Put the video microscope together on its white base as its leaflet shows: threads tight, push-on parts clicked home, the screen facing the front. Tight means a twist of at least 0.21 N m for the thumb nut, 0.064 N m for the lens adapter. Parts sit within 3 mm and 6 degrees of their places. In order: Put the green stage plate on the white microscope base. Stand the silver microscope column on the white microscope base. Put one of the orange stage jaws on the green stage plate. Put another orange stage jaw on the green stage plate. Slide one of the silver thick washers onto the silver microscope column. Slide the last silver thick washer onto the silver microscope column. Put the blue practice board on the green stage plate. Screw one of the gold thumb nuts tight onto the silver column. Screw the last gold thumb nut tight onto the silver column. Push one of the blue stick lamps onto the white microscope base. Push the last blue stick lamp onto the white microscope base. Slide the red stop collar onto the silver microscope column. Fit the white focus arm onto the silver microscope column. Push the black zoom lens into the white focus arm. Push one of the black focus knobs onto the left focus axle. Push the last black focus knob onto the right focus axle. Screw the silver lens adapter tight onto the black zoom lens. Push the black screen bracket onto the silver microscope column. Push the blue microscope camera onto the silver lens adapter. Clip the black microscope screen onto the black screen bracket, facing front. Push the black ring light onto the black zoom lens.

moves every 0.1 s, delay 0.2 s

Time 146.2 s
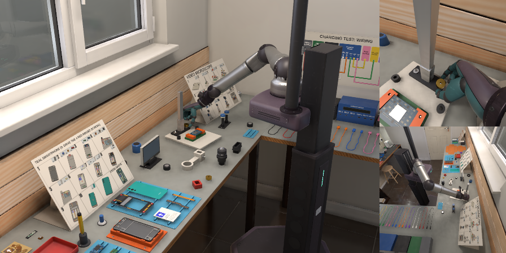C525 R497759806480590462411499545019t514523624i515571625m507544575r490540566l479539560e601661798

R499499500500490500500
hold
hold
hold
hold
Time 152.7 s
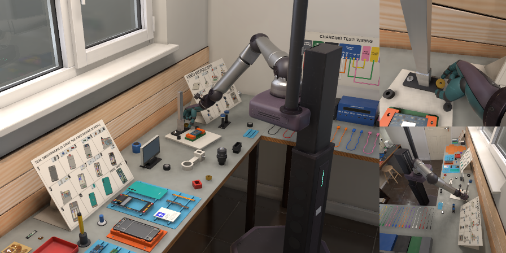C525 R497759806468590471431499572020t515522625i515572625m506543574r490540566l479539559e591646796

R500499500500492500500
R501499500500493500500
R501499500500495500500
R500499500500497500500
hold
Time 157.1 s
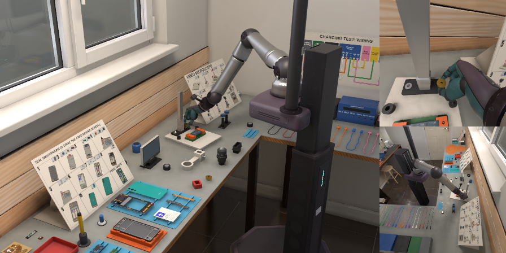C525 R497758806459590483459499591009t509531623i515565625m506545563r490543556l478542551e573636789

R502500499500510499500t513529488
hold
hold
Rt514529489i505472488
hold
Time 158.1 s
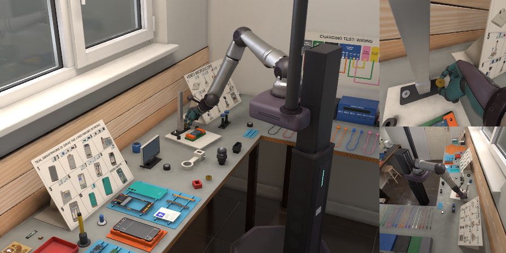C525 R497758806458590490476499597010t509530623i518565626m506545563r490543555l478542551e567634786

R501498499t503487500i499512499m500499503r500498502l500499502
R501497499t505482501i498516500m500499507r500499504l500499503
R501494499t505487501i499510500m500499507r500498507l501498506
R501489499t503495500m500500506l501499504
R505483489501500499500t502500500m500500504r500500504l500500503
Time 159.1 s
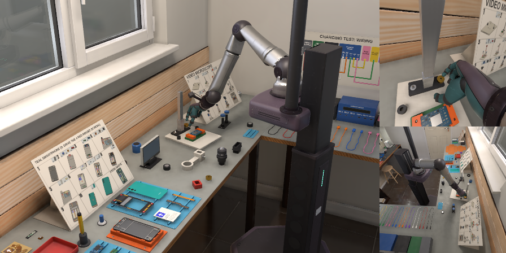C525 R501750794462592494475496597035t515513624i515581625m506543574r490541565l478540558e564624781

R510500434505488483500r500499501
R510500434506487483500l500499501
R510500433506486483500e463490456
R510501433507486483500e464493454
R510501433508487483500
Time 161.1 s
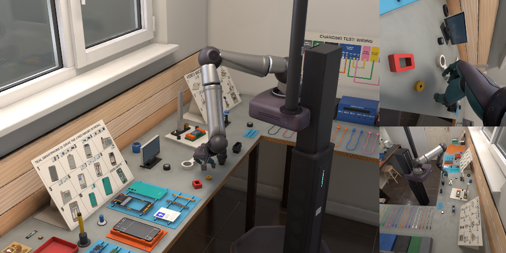C525 R520755684531580551415499552035t515513624i515581625m506543574r490540566l478539560e524637690

R503509488
R501505496501499500500
hold
hold
hold
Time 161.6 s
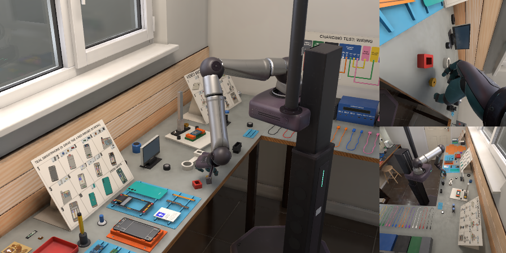C525 R521758677531576557413499548035t515513624i515581625m506543574r490540566l478539560e525642683

hold
hold
R501500501
R502500502
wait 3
R501500500t500501500i500499500
R501506501t500512500i500488500
R501513502
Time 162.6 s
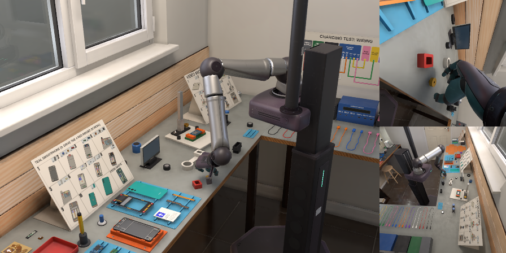C525 R522758677531577557412499548034t515513624i515581625m506543574r490540566l478539560e525642683

R501517502t500511500i500488500
R501516501t500510500i500488500
R501511501t500510500i500494500
Rt500504500i500498499
Rt502502499i501494498m500500499r500500499l501500499
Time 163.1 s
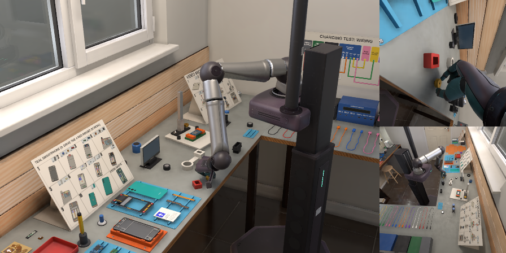C525 R522764678531576557413499549012t514528625i515565626m506543574r490540566l478539560e525647682

Rt503506498i502489497m500500497r500500497l501500497
R501500500t503509497i502487497
Rt502510497i502489497m500500497r500500497l501500497
Rt502512497i502488497m500500497r500500497l501501497
Rm500500497r500500497
Rt502511497m500500497r500500497l500500498
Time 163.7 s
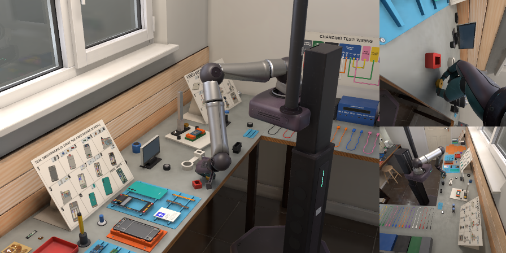C525 R522765678531576557413499549011t515528624i516564625m507544570r490540562l479539555e525648682

Rm500500497r500501497l500500498
hold
Rm500500497r500501498l500501498
R500497501
R499491504
R493485515m500501498r500501499l500501499
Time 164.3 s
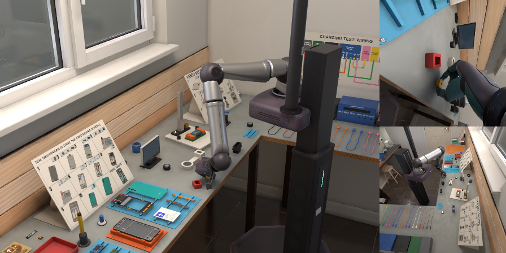C525 R522764678531576557413499548011t515528624i516564626m507544564r490541558l479540552e525648682

R485482532t501508499i501491498
R477482547500501500500t501505499i500494498m500501500r500502500l500501500
R472483557m500500502r500501501l500500502
R470484561500501500500i500495499m500499503
R470486563r500499502l501499502
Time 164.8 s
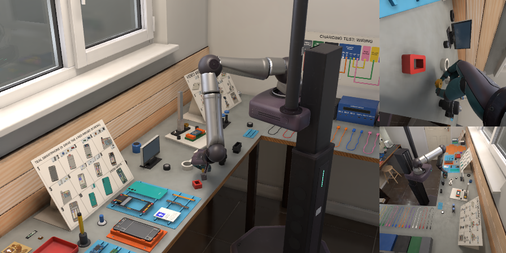C525 R514758691531577556413499549013t516526624i515563625m507545564r490542557l478541552e523639693

R471487563500501500500
R473489565
R475491566500501501500
R478493567
R479495567501501501500t499505499i501493498m500500501
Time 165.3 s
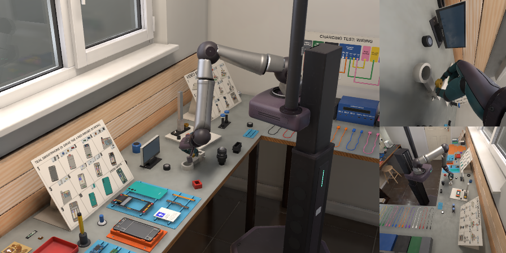C525 R502753719532577556413500550012t516527624i515564626m507544565r490541559l479540554e523631711

R481496568t499507499i501492498
R481496568t499505499i501494498
R481496568500501501500t500507498i501493498
R481496568t501508498i501492498m500501499r499501499l500501499
R481496568t501510498i501491498m500501498r499501498
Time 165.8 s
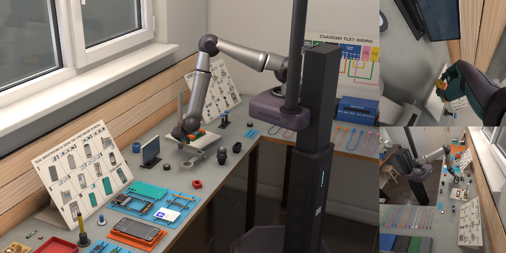C525 R492752747532576556414499551012t515527624i515563625m507544566r490541559l479540554e525628726

R482496568500501501500t501511498i501490498l500501498
R482497568i502489497m500501498r500501498
R485499564t501512497i502488496
R488501557
R492504543r500500499
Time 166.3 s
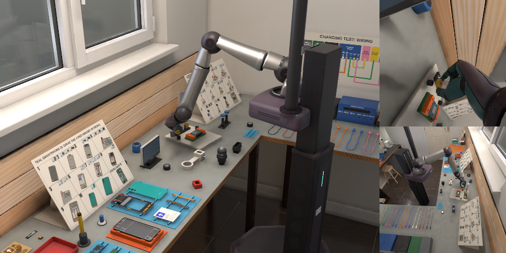C525 R484751776533577555415499553012t515527624i515563626m507545563r490543557l478542551e528629739

R496508527
R499508512
Rt501508498i501492498
Rt501505499i501495499m500499501r500500501
Rm500499502l500499501
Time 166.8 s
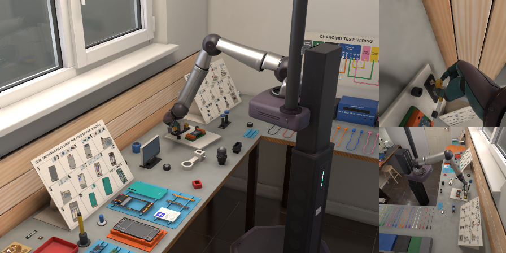C525 R482754787533577555415499552012t515527624i515563625m507545563r490543556l478542551e529633744

Rm500499502r500499502l500499502
Rm500500502r500499502
R501499500
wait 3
R500499501499500499500
hold
R500501501
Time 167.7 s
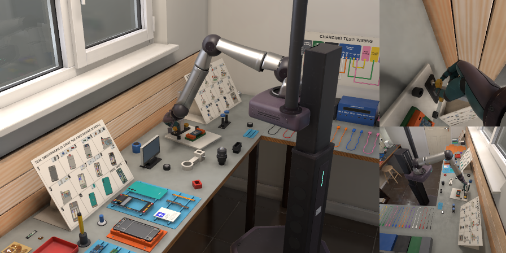C525 R481754788533577555415498552012t515527624i516564626m507544566r490542559l478541553e529633744

R501502500
R502503500
R502503500
R501503500
R501503500
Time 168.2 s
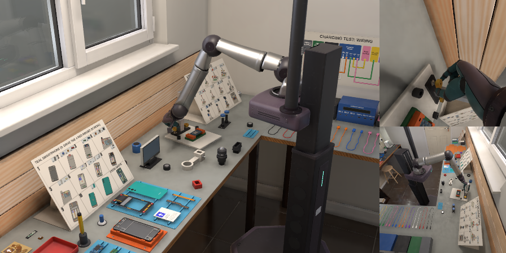C525 R481755788533577555415500552012t515527624i516564626m507544566r490542559l478541553e529634745

R501503500
R501502500
Rt500507498l501500501
Ri500495499
R501500500t501508498i500494498
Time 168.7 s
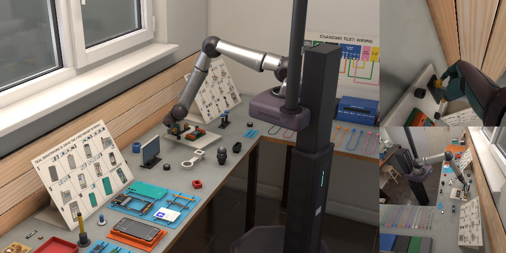C525 R481756788533577555415500552013t515526624i516563626m507544566r490542559l478541554e529636745

Rt502509498i501493498r500500499l500500499
Rt501510498i501492498m500500499r500501498
Rt501508498i501494498
R503500499t500503500i500498500r500500501
R506500499t500499500i500501500m500500501l500500501
R510500502
R512500507
R504500513t500501500
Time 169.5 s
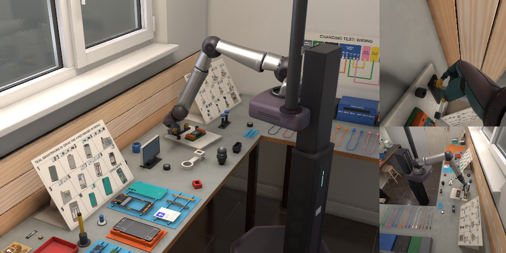C525 R482757788533577555415499552015t514526624i515566626m507544566r490542559l478541554e529635745

R494499516
R488499507i500500499m500500501l501500501
R489499496i500501500m500500502r500500502l500500502
R490499486t501502500i500502500
R489499482m499500502r500500502l500500502
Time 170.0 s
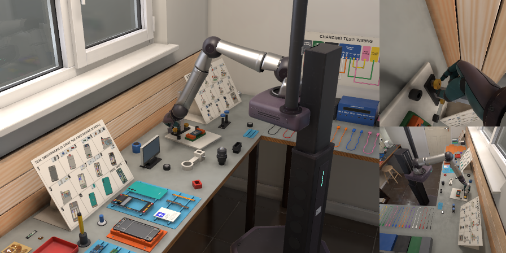C525 R481757791534577555415500553016t513524625i515565625m507544567r490542560l478541555e529637746

R488498482t505506499m499500502r500500502
R491498482t506510499m500500502
R503498483t506513498m500500502r500499501l501499501
R517499484t503511498
R521499493t500503499m500500502r500499501
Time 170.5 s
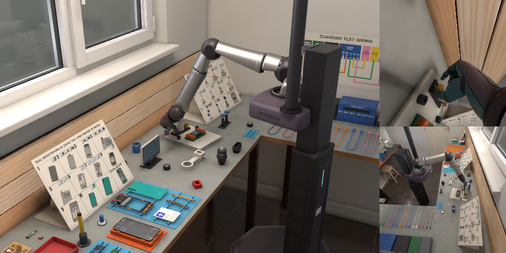C525 R477757784533577555415500552013t516527624i515567625m506544570r490542563l478540557e528637743

R517499504t498497501m500500502r500500502l500500501
R513499514m500500502r500500502l500500502
R514500519500501500500i499497500
R515500520m500500501r500499501
R513500519i499492499
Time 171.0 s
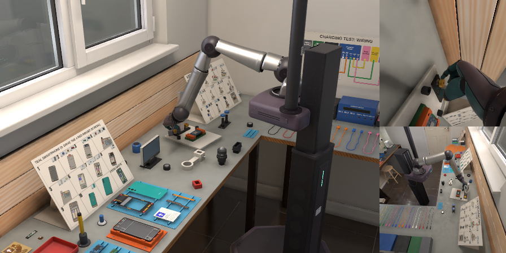C525 R483757785532577555414499552016t515528625i515573626m506544573r490541565l479539559e528634743

R500500517i501489499
R485499515i501491499
R481500507i500497499
R485500496i500502500m500500501
R489499486
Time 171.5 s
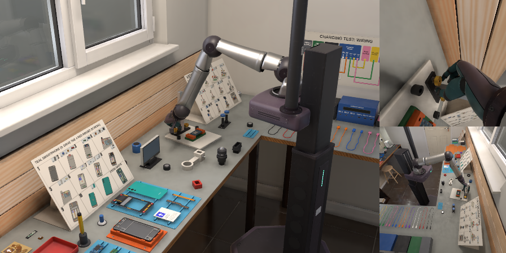C525 R482757792534577554415500553012t515526625i515563625m506544573r490540566l479539559e529636746

R489498482i500503500
R488498481t505507499
R491498482t506511498
R503498483t506513497
R517499484t503512497
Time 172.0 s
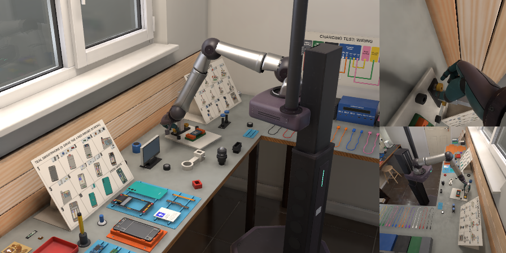C525 R478757786533577555415500553018t515522625i515566625m507544574r490540566l479539559e528638743

R521499493t500502500
R517499505t498497501
R513499514t498496501
R514500519
R516500520t499498501i499496500
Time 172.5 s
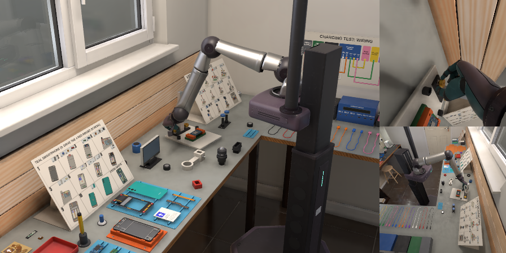C525 R482757783532577555415499552013t516529624i516570626m507544574r490540566l479539559e528635742

R514500519i499492499
R500500517i500489499
R485500515i501491499
R481500506i500496500
R485500495i500502500
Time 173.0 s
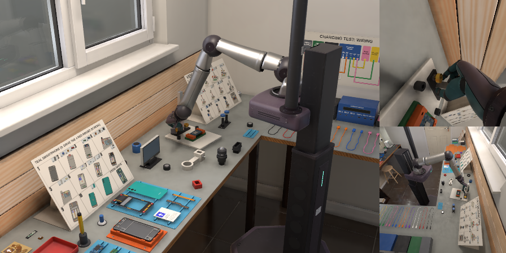C525 R484757791533577555415499553012t515527625i515564625m507544574r490540566l479539559e529635746

R489499486
R489498482t503504499i500503500
R491498482t505507499
R494498485t506511498
Rt505512498
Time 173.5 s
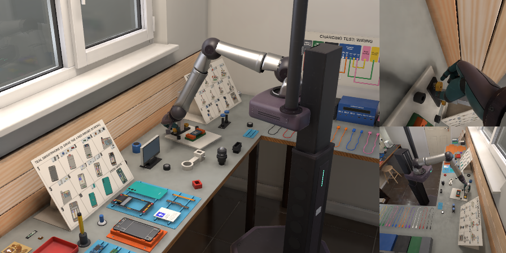C525 R479757787533577555415500553021t512519625i515566625m507544574r490540566l479539559e528637744

R500498496t503511498
Rt501507499
Rt500504499
R501499500
Rt499502499
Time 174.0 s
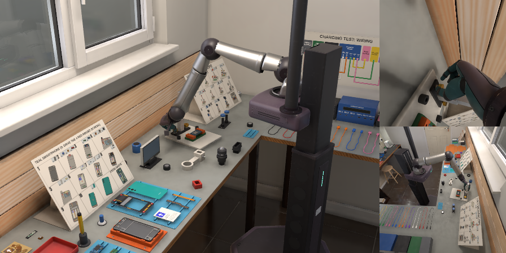C525 R478757785533577555415499553010t517530624i515566625m507544574r490540566l479539559e527637742

R505499496
R513499489t498501500
R517499490t498499501
R516499499t499496501
R513499510
R513500517
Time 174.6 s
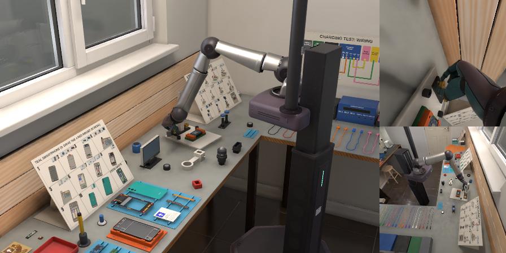C525 R481757782533577555415499552011t515530624i515567626m507544574r490540566l479539559e527635741

R515500520
R516501520i499494499
R508501517i500490498
R492500517i500490498
R482499512i500493499
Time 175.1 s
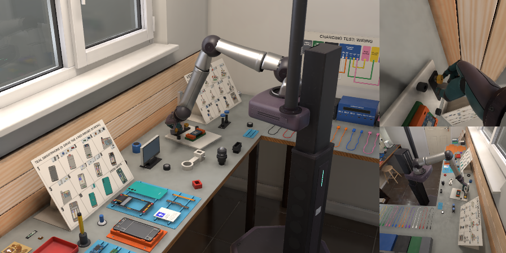C525 R486757789533577555415499553014t515528624i515569626m507544574r490540566l479539559e529634745

R483499501i500499500
R488499490i500502501
R489499483i500503501
R487499481t504505500
R488498482t505508499
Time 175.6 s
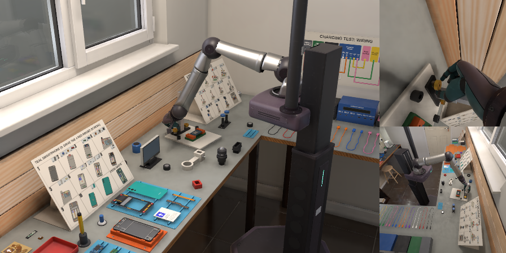C525 R480757790534577555415500553019t511521625i515565625m507544574r490540566l479539559e528637745

R496498483t506511499
R511499483t504513498
R520499488
R520499499t499500500
R515499510t498496501
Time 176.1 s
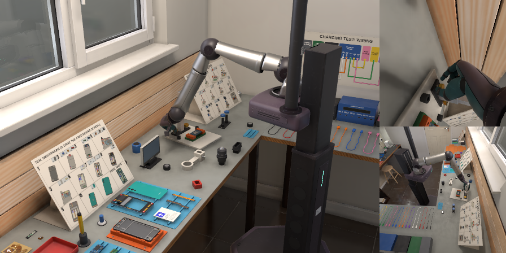C525 R480757782533577555415499553008t517531624i515566626m507544574r490540566l479539559e527636741

R514500517
R515500520
R516500520i499494499
R507500517i500490498
R491500517i500490498
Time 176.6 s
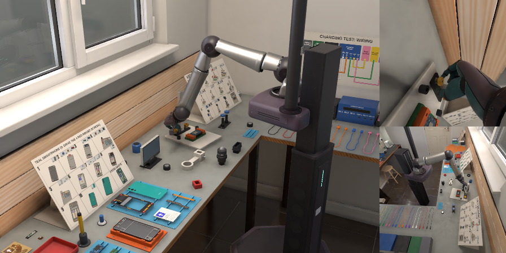C525 R485757788533577555415499552016t515528625i515572627m507544574r490540566l479539559e529634744

R482500512i500493498
R483500501i500499500
R488499490i500503501
R489498483
R488498481t504506499
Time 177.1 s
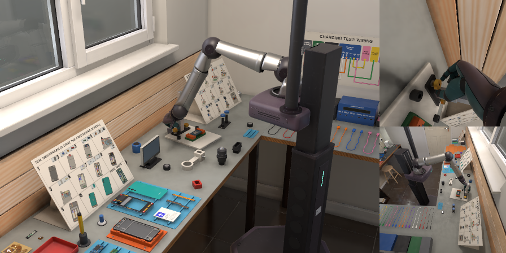C525 R481757791534577555415500553017t512523625i515564625m507544574r490540566l479539559e529637745

R488498482t505509499
R496498483t506512498
R511499482t504513498
R520499488t502509498
R520499499t499499500
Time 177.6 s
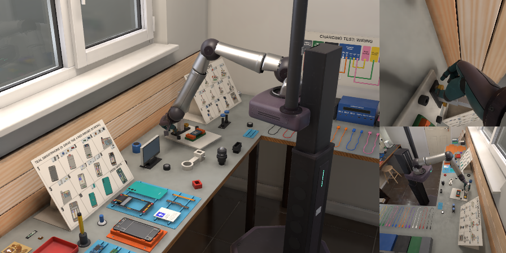C525 R478757783533577555415499553010t517530624i515566626m507544574r490540566l479539559e527637741

R514498510t498496501
R513499517
R515500520i499497499
R516500520
R507500517i500490498
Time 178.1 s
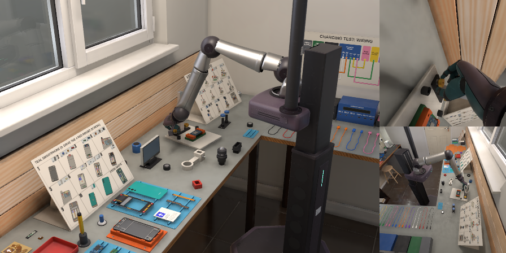C525 R483757786533577555415499552016t515528624i515573626m507544574r490540566l479539559e528634743

R491500517i501490499
R482500511
R483500501i499500500
R488499490i500503500
R489498483
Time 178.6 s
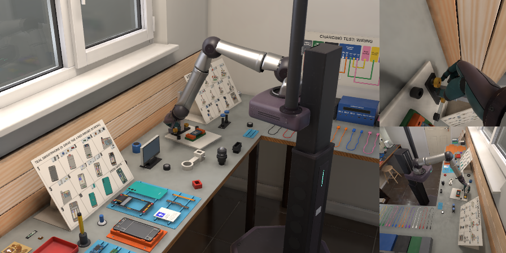C525 R481758792534577554415500553014t513525625i515563625m507544574r490540566l479539559e529637745

R489498481
R492498483t505509498
R496498488t506511498
R499499493t505512498
Rt503510498
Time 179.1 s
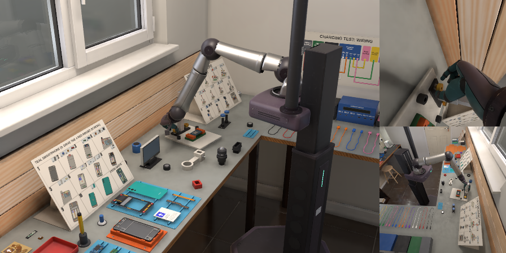C525 R478757785533577555415499553017t515523625i515566625m507544574r490540566l479539559e527637742

hold
Rt499501500
Rt498499500
R502499499t498499501
R509499493t498498501
R516499488t498498501
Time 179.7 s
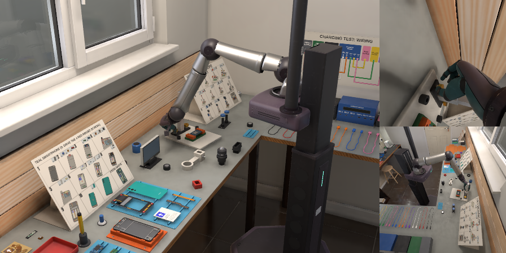C525 R478757785533577555415499553010t516530624i515566625m507544574r490540566l479539559e527637742

R517499494
R514498504t500499500
R512499514
R514500519
R516500520i499496500
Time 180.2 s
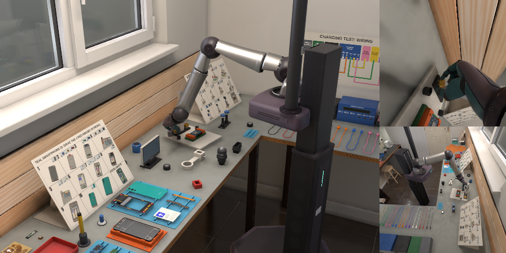C525 R482757783532577555415499552014t515528625i516570626m507544574r490540566l479539559e527635741

R514500518i499492499
R499500516i500490499
R485500516i500491499
R481500507i500496499
R485500495i500501500
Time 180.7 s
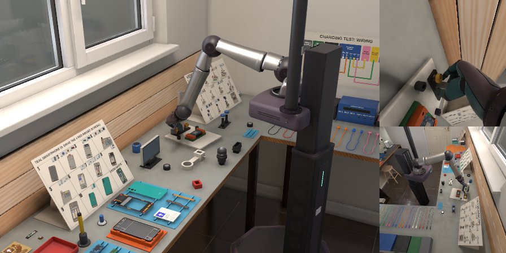C525 R484757791533577555415499553012t515527624i515564625m507544574r490540566l479539559e529636745

R489499486i500503500
R488498481
R488498481t505507499
R491498483t506510498
R503498483t506513498
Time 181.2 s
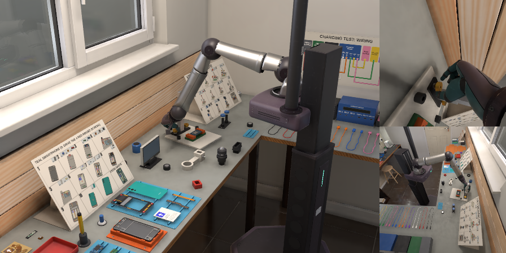C525 R479758787534577554415500553021t512519625i515566625m507544574r490540566l479539559e527638743

R517499484t503511498
R521499493t500502500
R517499505t498497501
R513499514
R514500519
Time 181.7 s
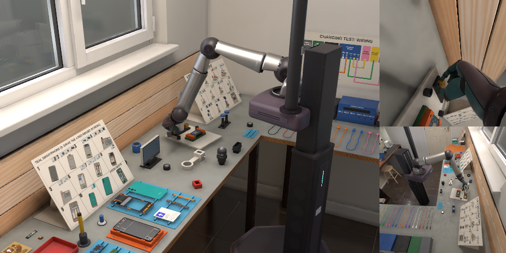C525 R482757782533577555415499552011t517530624i515568626m507544574r490540566l479539559e527635741

R516500520
R514500519i499492499
R500500517i500490499
R485500515i500491499
R481500506i500497500
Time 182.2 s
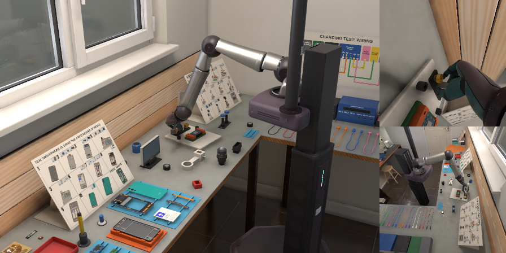C525 R485757790533577555415499553013t515528624i515567625m507544574r490540566l479539559e529635744

R485500495i500502500
R489499486
R488498482
R488498481t504507499
R491498483t506511498i500501500
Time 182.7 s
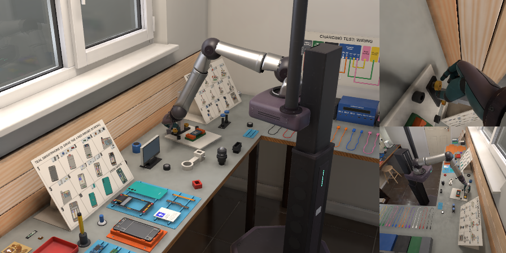C525 R480758789534577554415500553020t511520625i515565625m507544574r490540566l479539559e528638743

R503498483t506513498
R517499484t504512498
R521499493t500502500
R517499505t498497501
R513499514
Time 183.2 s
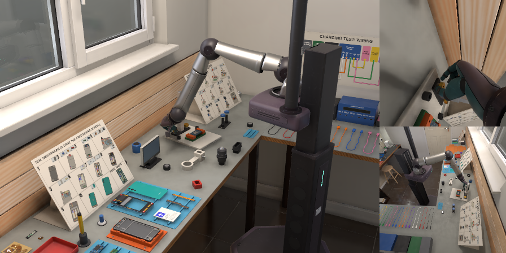C525 R481758782533577555415499553009t517532624i515566625m507544574r490540566l479539559e527636740

R514500519
R516500520i499496500
R514500518t499499500i499492499
R500500516i500490499
R485499515i501491499
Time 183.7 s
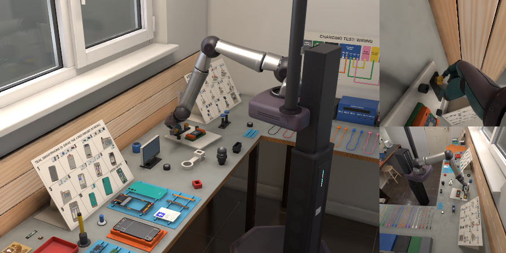C525 R485757789533577555415499553014t515528625i514571626m507544574r490540566l479539559e528634743

R481500507i500496499
R485500496i500501500
R489499486i500503500
R489498482t503504499
R491498481t506507499i500502500
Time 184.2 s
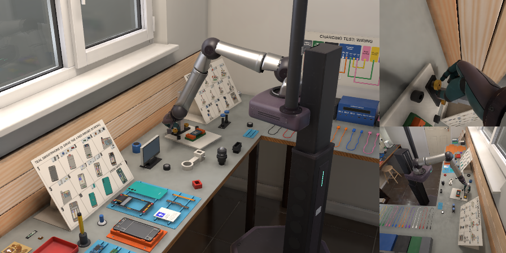C525 R480758791534577555415500553018t511522625i515564625m507544574r490540566l479539559e528637744

R494498485t506510498
Rt506512498
R500499496t504511498
Rt501506499
hold
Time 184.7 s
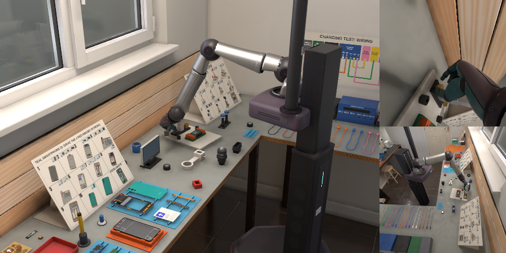C525 R478758785533577555415499553011t517529624i515566625m507544574r490540566l479539559e527638741

hold
Rt499502500
R505499496
R513499490t498501500
R517499490t498498500
R516499499t499496501
R513499510
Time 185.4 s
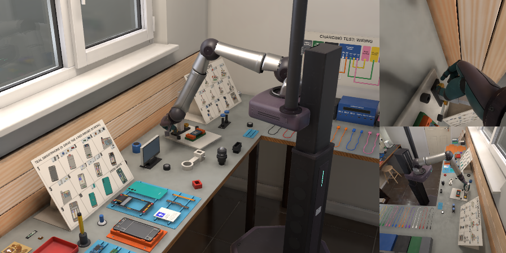C525 R480758783533577554415499553009t516531624i515566625m507544574r490540566l479539559e527636740

R513499517
R515500520i499497500e506499514
R516500520i499494500
R508500518i500490499
R491500517i501490498
